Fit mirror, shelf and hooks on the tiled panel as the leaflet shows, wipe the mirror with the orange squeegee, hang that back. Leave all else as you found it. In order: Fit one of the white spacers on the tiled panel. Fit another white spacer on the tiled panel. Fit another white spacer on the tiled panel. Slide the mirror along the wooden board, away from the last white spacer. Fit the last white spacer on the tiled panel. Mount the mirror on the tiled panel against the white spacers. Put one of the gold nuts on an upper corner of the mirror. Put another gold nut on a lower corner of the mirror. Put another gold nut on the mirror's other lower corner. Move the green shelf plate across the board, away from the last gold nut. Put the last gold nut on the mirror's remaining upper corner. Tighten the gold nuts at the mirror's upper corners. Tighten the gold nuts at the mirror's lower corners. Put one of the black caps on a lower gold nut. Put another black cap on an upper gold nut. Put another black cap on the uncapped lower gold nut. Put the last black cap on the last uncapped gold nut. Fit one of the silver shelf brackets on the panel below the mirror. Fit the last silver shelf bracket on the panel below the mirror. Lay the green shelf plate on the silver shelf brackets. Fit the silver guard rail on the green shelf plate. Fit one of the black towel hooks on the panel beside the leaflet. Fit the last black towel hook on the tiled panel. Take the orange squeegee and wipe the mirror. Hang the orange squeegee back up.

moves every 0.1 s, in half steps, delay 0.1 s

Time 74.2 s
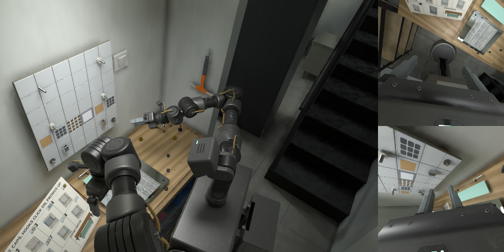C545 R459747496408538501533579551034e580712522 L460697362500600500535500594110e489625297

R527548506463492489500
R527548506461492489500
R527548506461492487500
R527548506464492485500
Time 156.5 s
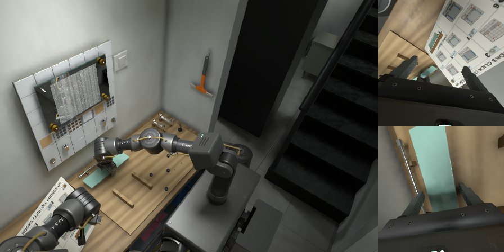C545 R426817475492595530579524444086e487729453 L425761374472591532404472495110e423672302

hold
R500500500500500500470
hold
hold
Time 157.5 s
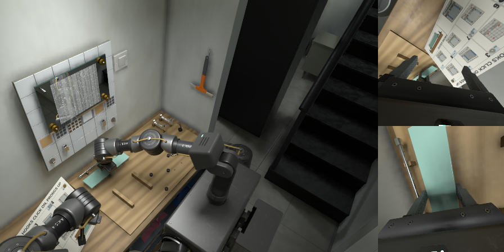C545 R425818475492595530579524444069e487730453 L425761374472590532404472495110e423672302

R504448499
R520426487
R541428469e517430565
R563450450e522432560 Le500498502
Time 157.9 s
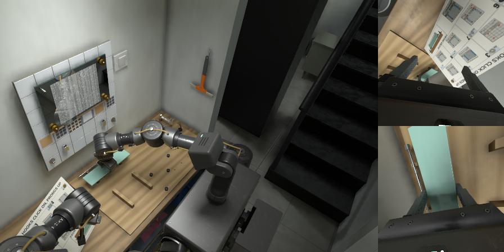C545 R428808473492595531579525444069e488723459 L425762374472591532404472495110e423672302

R581482438e520442543 Le502498502
R590504432e513452524
R586512429e505462507
R575528425498502498500e494482485
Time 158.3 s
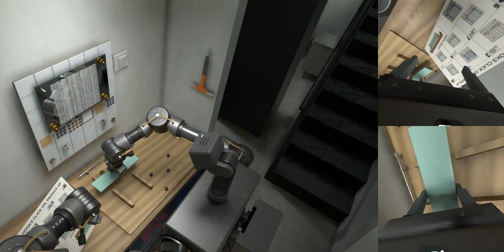C545 R443804461491595531579525445069e493710469 L425762374472591532404472495110e424672302

R558542427e486512472
R535550450e487532476
R513544480e492536485
R503534496e495524491
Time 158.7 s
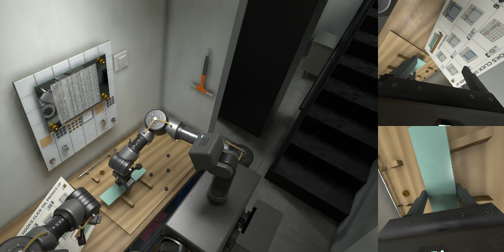C545 R453812449493595531579524444069e491711465 L425761374472591532404472495110e424672302

R502518500e496514497
R500506500
hold
hold
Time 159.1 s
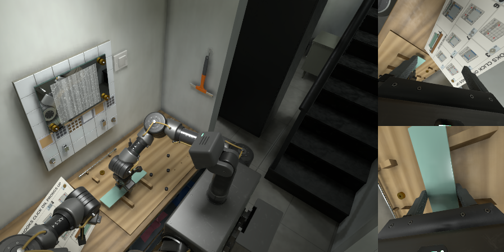C545 R453816449493595530579524444069e490715464 L425761374472590532404472495110e423672302

hold
hold
R500500500
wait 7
R500500500500500500514
R500500500500500500513
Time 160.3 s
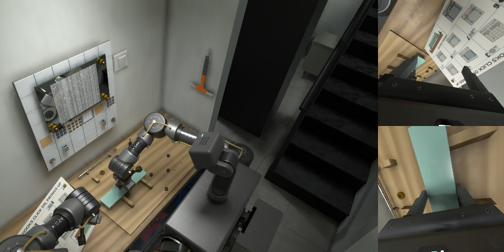C545 R453816449493595530579524444069e490715464 L425761374472590532404472495110e423672302

hold
hold
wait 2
R503482494
R504462488
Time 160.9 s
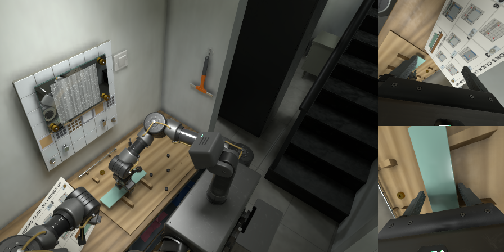C545 R453816449493595530579524444082e490715464 L425761374472590532404472495110e423672302

R505442480e497450490
R505432478500500500491e500432488
R502436484495508505500e506436499
R499452496491516509481
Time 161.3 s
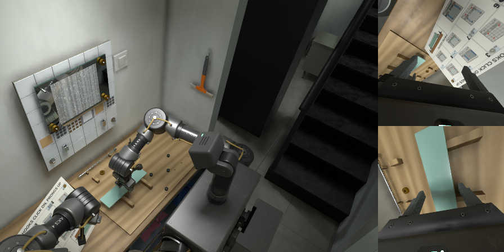C545 R454806445492595530579524444081e490705463 L425761374472591532404472495110e423672302

R493472509486522514500
R485488518482526516488
R478500525480528515500
R470504528480530515492
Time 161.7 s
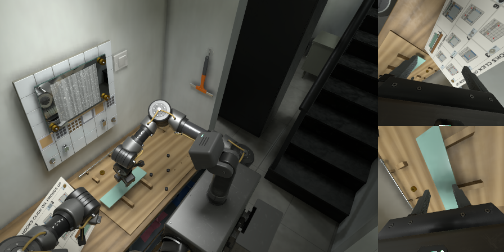C545 R453799446488596523568525431049e494700470 L425761374472590532404472495110e423672302

R463508535480530515500
R458510539480528515500
R452516544478528515500
R445518549478528515500e523530536
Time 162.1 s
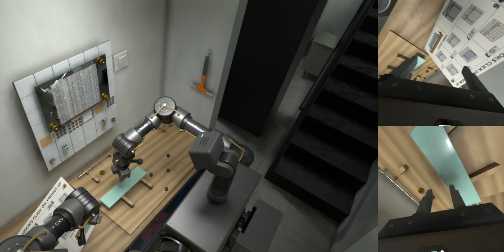C545 R446800453481597513549521416041e499705479 L425761374472590532404472495110e423672302

R438524552476528513500e513534522
R434524554478528511500 Le499496504
R436524552481526509500
R443526545483520508500
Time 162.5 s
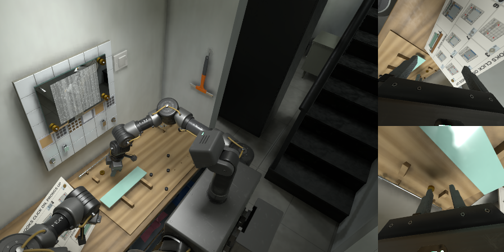C545 R433804463474597502529510405041e502711484 L425761374472590532404472495110e423671302

R455516534487514506500
R470512524491510505500
R484506512495506503500
R494502503
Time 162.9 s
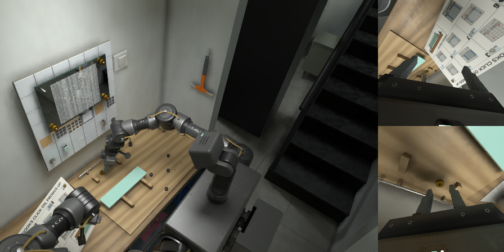C545 R424809471470595495518501402041e501719483 L425761374472590532404472495110e423671302

hold
R500500500
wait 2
R492524499
R484548498
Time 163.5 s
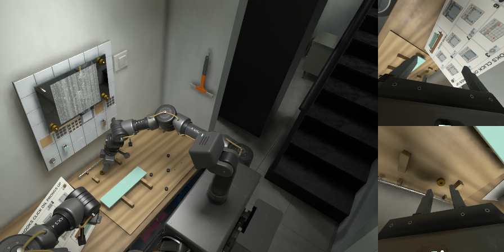C545 R423809472469595495517500401041e501719483 L425761374472591532404472495110e423671302

R480560495 L500500500
R480556495500500500500
R488534498
R496512499
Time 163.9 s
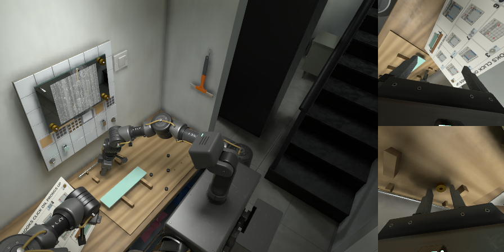C545 R419819471470595495517500401041e497728476 L425761374472591532404472495110e423671302

hold
R502500500500500500475
hold
hold
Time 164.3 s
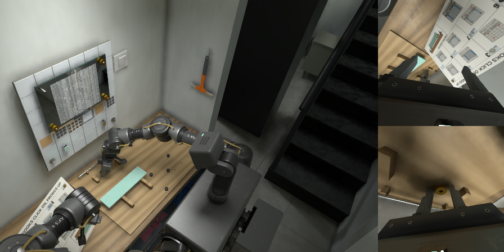C545 R419821471470595495517500401041e497729474 L425761374472590532404472495110e423671302

hold
hold
hold
hold
hold
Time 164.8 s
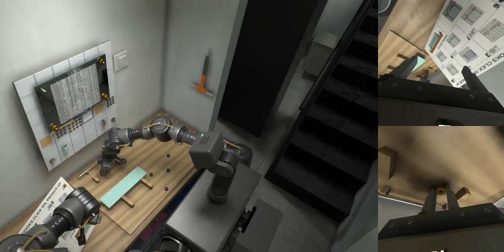C545 R419821471470595495517500401025e497729474 L425761374472591532404472495110e423671302

R508472501
R516444502e517448537
R524412503
R526398500500498502500
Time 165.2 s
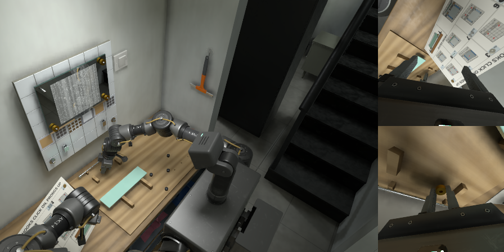C545 R421814471469595495517500401025e498725478 L425762374472591532404472495110e423671302

R512388489506492513500
R495386481513486522500
R483386474518482529500e527430526
R478386471520482529500e520428513
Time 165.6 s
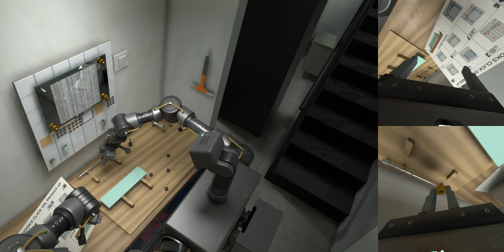C545 R422791469459591499523509403025e505710487 L425761374472591532404472495110e423671302

R478388469522482529500e519432507
R478384469522482529500e516432500
R480386469522484529500
R480384471524486530500
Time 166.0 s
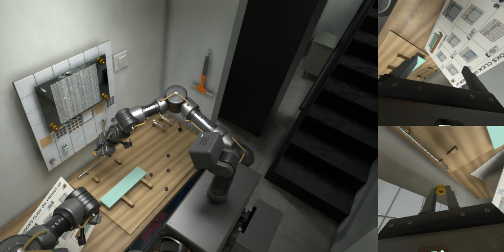C545 R418768462441581506531529410025e509696489 L425761374472591532404472495110e423672302

R480388471526486528500
R478384469526486528500e507434477
R480384469527488526500
R480384467529490526500
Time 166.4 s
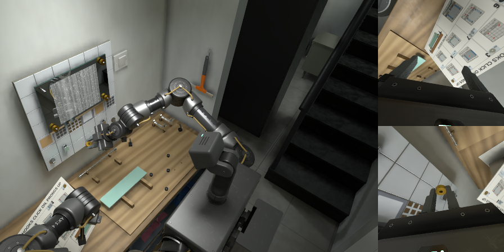C545 R413745456426566513531551420025e511683486 L425761374472591532404472495110e423672302

R482384469531490526500
R482384469531492526500e505440462
R482384471531492526500e506438458
R482384469531494524500e506442456
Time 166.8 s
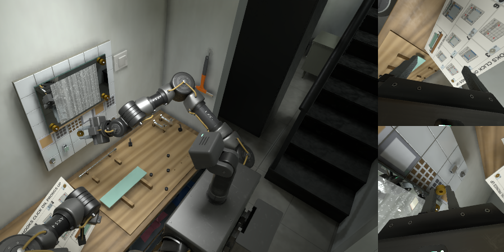C545 R410721450414547520525572435025e512671479 L425761374472591532404472495110e423672302

R484384470531496524500e506450454
R484384470531496524500e507452452
R484382470533498525500e507452450
R484382470533500525500e505456448
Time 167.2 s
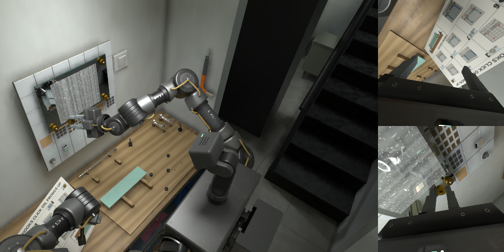C545 R406697444407527525513588454025e513660470 L425761374472591532404472495110e423672302

R484382468533500525500e506458444
R486388470531502524500e507462447
R488398472528502520500e507468450
R491416479524502517500e506476458
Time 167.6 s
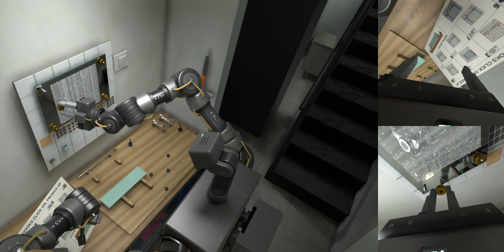C545 R403674438404505529498597475025e514651459 L425761374472591532404472495110e423671302

R494444487516502512500
R497468492509502507500
R498484498
R500494500502500500500
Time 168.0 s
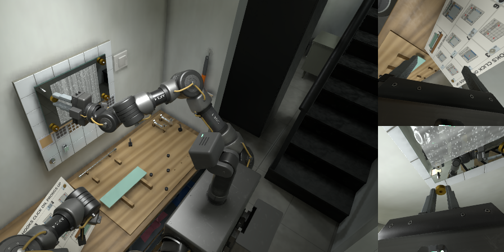C545 R402663435405495531490598485025e515648453 L425761374472591532404472495110e423672302

hold
hold
hold
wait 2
R489500509500500502500
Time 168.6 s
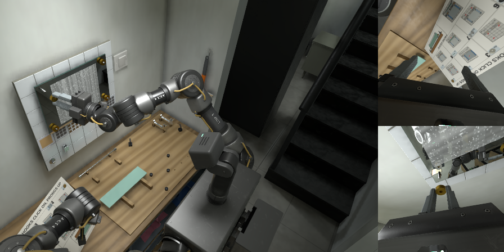C545 R402663435405495530491599486025e515647452 L425761374472590532404472495110e423672302

R475500517
R471502520
R473500519
R480500515
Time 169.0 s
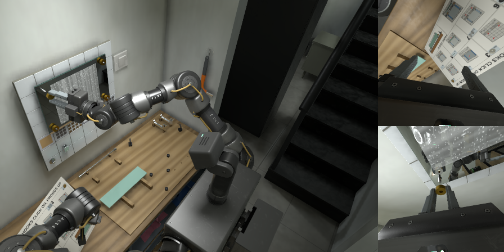C545 R397663438405495531490598486025e514649453 L425761374472591532404472495110e423672302

R486498510
R491498507
R493500507
R493500505
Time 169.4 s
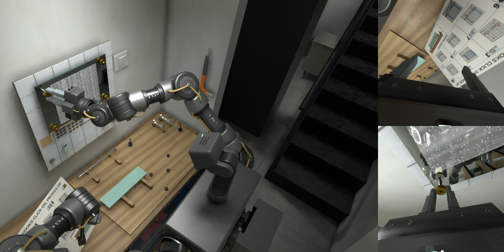C545 R394663440405495530490598486025e512651454 L425761374472590532404472495110e423672302

R493500505
R493500505e499498496
R493500505
R495498503
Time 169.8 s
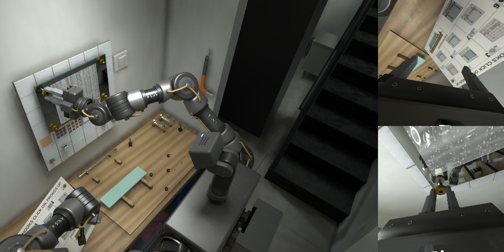C545 R392663441405495530490598486025e512651454 L425761374472590532404472495110e423672302

hold
hold
hold
R495500503
R491500509
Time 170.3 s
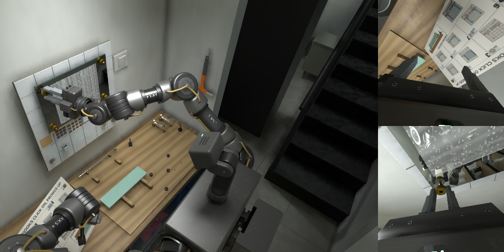C545 R392663442405495530490598486025e511651454 L425761374472591532404472495110e423672302

R486500510
R486500510500500500515
hold
hold
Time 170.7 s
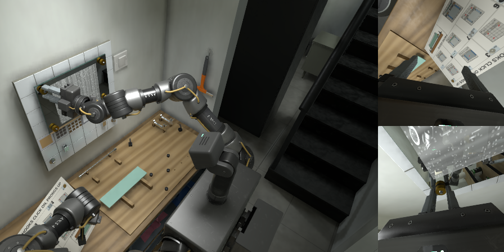C545 R390663443405495530490598486026e510653454 L426761374472590532404472495110e423672302

hold
hold
R502498500
hold
